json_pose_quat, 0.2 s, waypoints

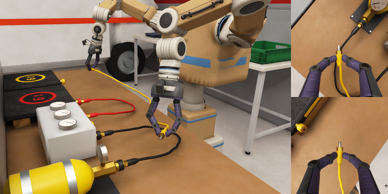R 369 -457 109, 16 -27 -95, -84 -55 2, 9, tips 0 -13 145, 0 13 146. L 413 369 109, 22 23 -95, 68 -74 -2, 10, tips 0 13 145, 0 -13 146. Base. Camera 766 900 448, -45 -82 -35, -88 48 1
{"right": {"position": [0.369, -0.457, 0.109], "rotation": [0.082, 0.870, -0.468, 0.134], "gripper": 0.009, "thumb": [0.000, -0.013, 0.145], "index": [0.000, 0.013, 0.146]}, "left": {"position": [0.413, 0.369, 0.109], "rotation": [0.067, -0.920, -0.357, -0.146], "gripper": 0.010, "thumb": [0.000, 0.013, 0.145], "index": [0.000, -0.013, 0.146]}, "base": [0.000, 0.000, 0.000]}

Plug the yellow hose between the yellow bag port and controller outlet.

{"right": {"position": [0.394, -0.457, 0.111], "rotation": [0.070, 0.905, -0.395, 0.140], "gripper": 0.000, "thumb": [0.000, 0.018, 0.126], "index": [0.000, -0.031, 0.114]}, "left": {"position": [0.432, 0.330, 0.111], "rotation": [0.054, -0.940, -0.302, -0.147], "gripper": 0.000, "thumb": [0.000, -0.001, 0.139], "index": [0.000, 0.009, 0.136]}}
